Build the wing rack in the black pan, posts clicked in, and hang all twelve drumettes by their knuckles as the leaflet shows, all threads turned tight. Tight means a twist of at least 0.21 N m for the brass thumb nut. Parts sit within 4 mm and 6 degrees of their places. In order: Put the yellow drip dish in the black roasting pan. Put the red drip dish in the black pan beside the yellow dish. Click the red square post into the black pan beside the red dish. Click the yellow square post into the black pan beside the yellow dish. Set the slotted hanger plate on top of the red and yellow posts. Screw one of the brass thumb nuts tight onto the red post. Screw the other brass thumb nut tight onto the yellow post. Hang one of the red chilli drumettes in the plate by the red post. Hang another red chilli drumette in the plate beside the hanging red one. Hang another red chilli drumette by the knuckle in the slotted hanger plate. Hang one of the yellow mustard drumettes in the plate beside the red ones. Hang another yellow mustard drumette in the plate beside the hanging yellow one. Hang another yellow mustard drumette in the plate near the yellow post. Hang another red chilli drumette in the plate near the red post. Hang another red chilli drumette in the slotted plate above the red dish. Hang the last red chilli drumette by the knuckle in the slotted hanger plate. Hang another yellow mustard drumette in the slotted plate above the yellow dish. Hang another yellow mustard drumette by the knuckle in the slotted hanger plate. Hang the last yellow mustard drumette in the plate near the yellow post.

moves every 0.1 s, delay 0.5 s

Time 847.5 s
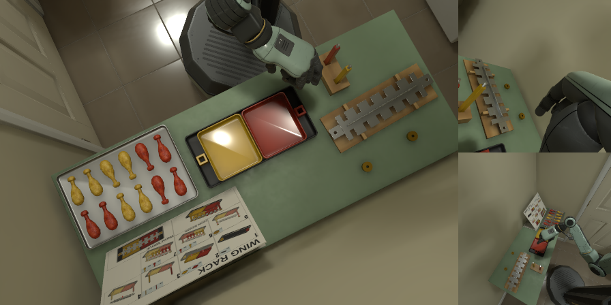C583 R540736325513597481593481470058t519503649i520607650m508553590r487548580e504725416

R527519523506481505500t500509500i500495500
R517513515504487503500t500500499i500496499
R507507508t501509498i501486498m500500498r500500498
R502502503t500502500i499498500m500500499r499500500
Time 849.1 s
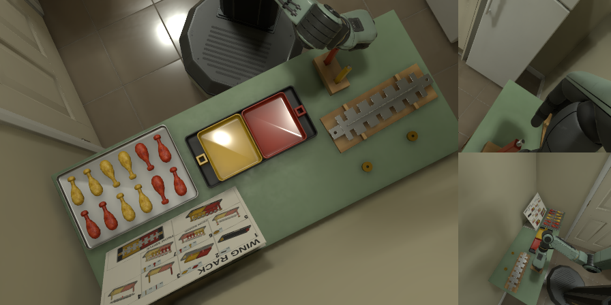C583 R571752350500600500593500538021t520528649i520584650m508552590r486548580e510724406

R500506500t499504500i500496500
Rt500504500i500496500
Rt500504500i500496500
Rt500504500i500496500
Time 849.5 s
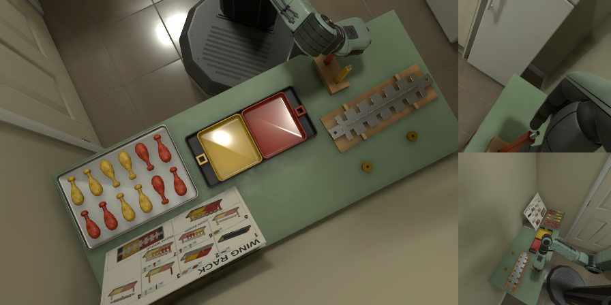C583 R571763350500600500593500538013t520534649i520579650m508552590r486548580e508725408

Rt500504500i501496500
Rt500504500i501495500
Rt500503499i500496499m500500499r500500499
R500493500t501510496i501490496m500500497r500500497
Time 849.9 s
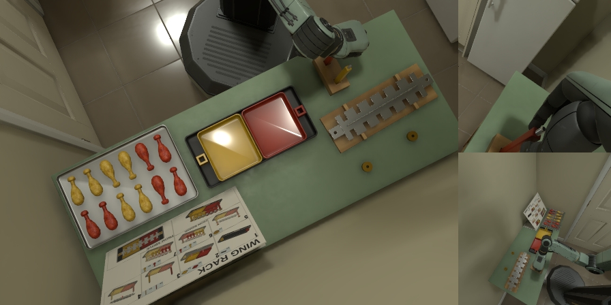C583 R571765350500600500593500538005t520539649i521574650m508552590r486548580e508725409

R500481500t502517494i503484494m500499496r500500496
R500474500t502517494m500500496r500500496
R499473500500500501500i503484494m500500496r500500496
R499480500m500500496r500500497
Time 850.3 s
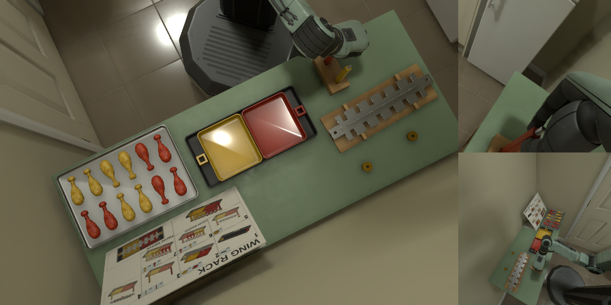C583 R571765350500600500593500538001t520541649i522571651m508552590r486548580e508725409

R500491500m500500496r500501497
R501498500t502516495m500500496r500501497
hold
Rm500500496r500501497
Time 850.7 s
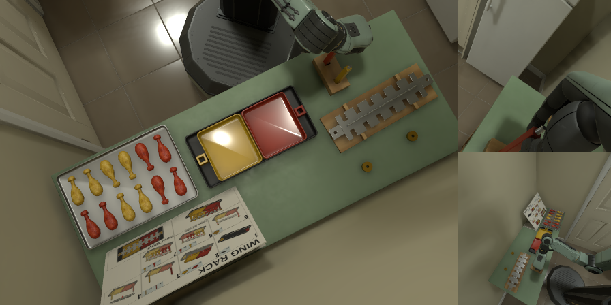C583 R571757350500600500593500538000t520543648i522570650m508552585r486548576e509725408

R498500498500503500500
R496499493500508499500
R493498486500515499500m500502498r500501498
R490498480499522500500
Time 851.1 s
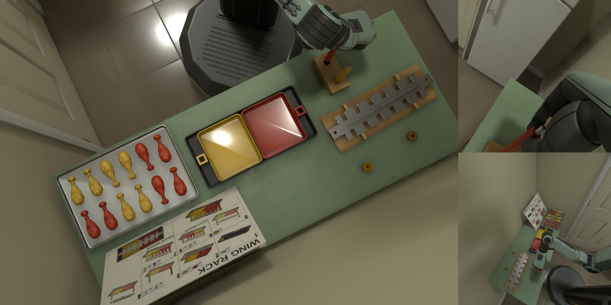C583 R571753350500600500593500538000t520543648i522570650m508552580r486549572e509724406

R488498476499527500500
R487497475499530499500
R486497475498532499500
R485496475498532499500
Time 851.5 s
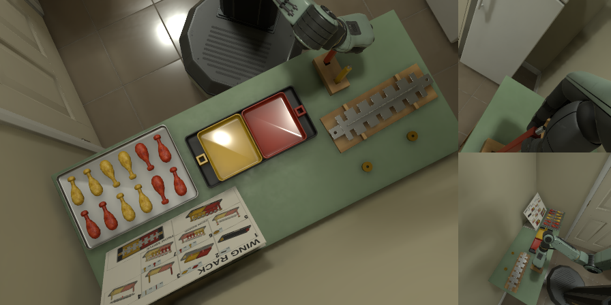C583 R570753348500600500596500529000t520543648i522570650m508553577r486550569e509725407

R484496476499532499500
R484497476499532500500
R484499476499532500500
R484501475498532499500
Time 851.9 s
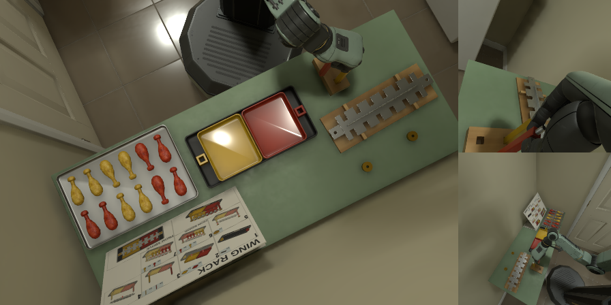C583 R565752337501600499599499488000t520543648i522570650m508554575r486551568e507725411

R484504476498531499500
R485505477499528500500
R488504481499523500500
R492503486499517500500
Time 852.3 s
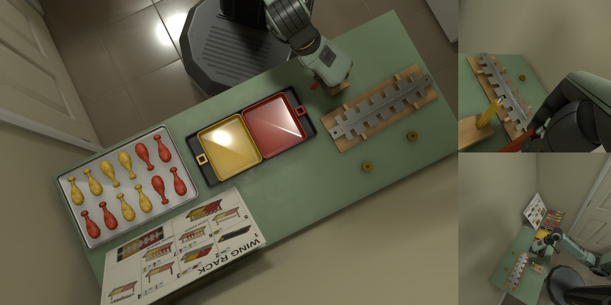C583 R558750326501600498582498443000t520543648i522570650m508554575r486551568e505725416

R495502492499510500500
R498501497500504500500
Rt503516494r500501500
R500500501499500501500
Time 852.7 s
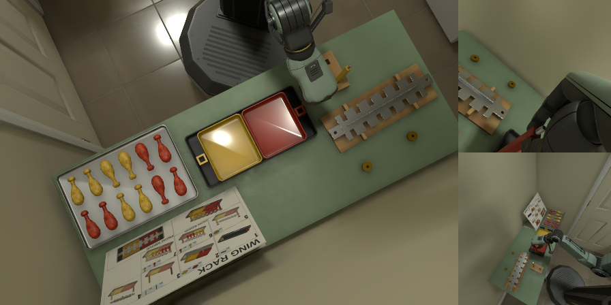C583 R551752316502600497549496413000t520543648i522570650m508554575r486551568e504725418

hold
hold
R500504499
R500508499
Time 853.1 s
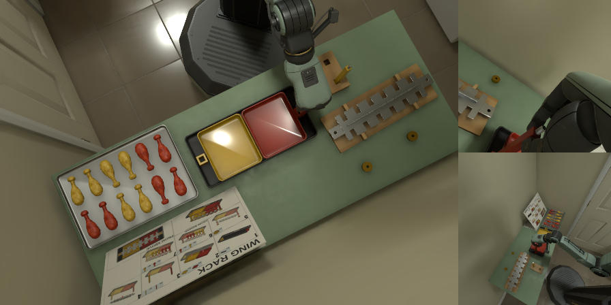C583 R549753313502600496538496407000t520543648i522570650m508554575r486551568e504725417

R500509500
R500507500
R500504500
hold
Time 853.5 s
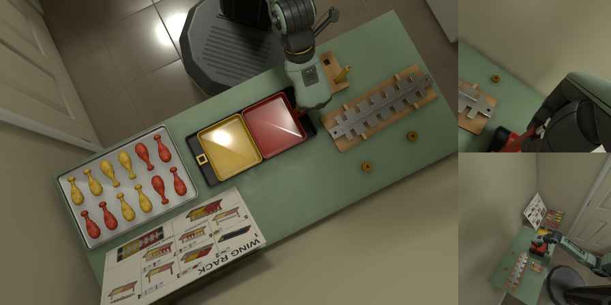C583 R549753313501600495538495408000t520543648i522570650m508554575r486552568e504725417

hold
R500507500t504520493i503480492m500499501
R500515500t505531487i505470486
R500519500t506534485i506467484
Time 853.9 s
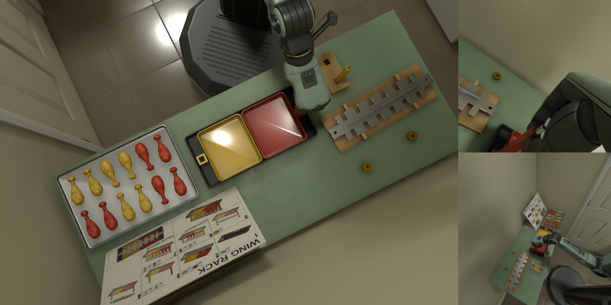C583 R549757312501600496538496408000t520543648i522570650m508554575r486552568e504725418

R499520501i506467483
R499517501
R500513500m500501499
R500515501
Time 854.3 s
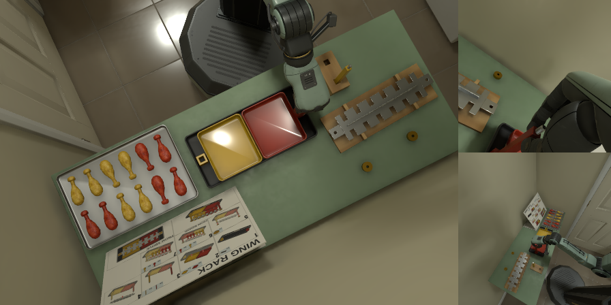C583 R549759313501600496538496408000t521543648i522570650m508554576r486552568e504725419

R500518501t504534484i507466483
R499518501
R500515500
hold
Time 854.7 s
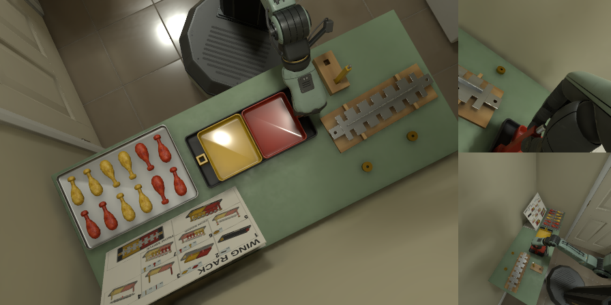C583 R549765312501600495538495408000t521544648i522570649m508554576r486552568e503725420

hold
R500505500501500500500
R500499500500500500500
R500498499
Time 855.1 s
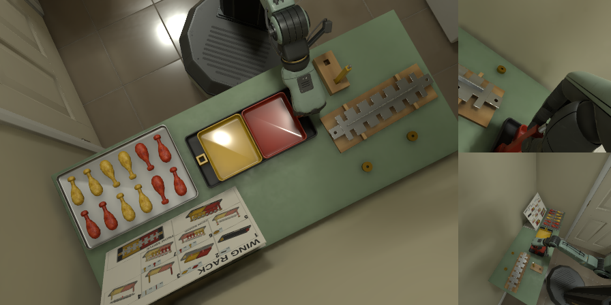C583 R549767313502600494538494408000t520543648i522569649m508554575r486552568e503725421

R500498500
hold
hold
R500499499t503527489i505474489
R500500500t501509497i502491497
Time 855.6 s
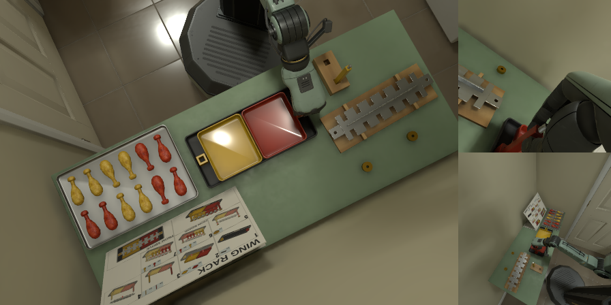C583 R549767313502600494538494408000t520543648i522569649m508554575r486552568e503725421

R500500500t500500499i500501500
R500498500t500499500
R500490500
R500480500t501500500i500500499
R501471501t500498500i499502500
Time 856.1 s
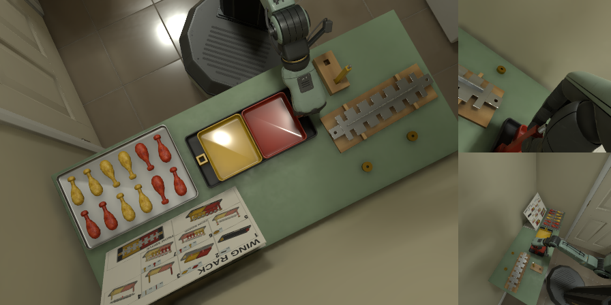C583 R549767313502600494538494408000t520543648i522569649m508554575r486552568e503725421

R504466503501500500500t500493500i499508500m500498503r500499503
R513471509502500500500t500489500i499512500m500500505r500499506
R524480517502500501500t500489500i499512500m500499506r500499506
R535491528503500501500m500497506r500499506
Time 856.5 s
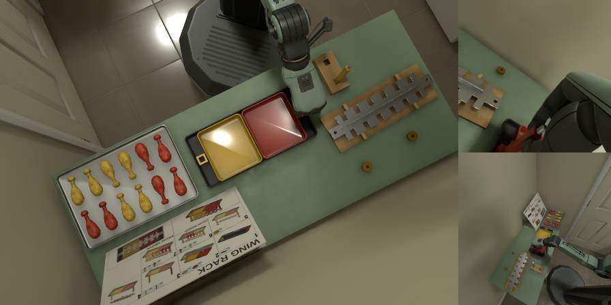C583 R549765313502600494538494408004t519540648i522571650m508554575r486552568e503725421

R541498536m500499509r500498505
R541502536502500500500r500498505
R538503531503499500500t500499501
R530503522
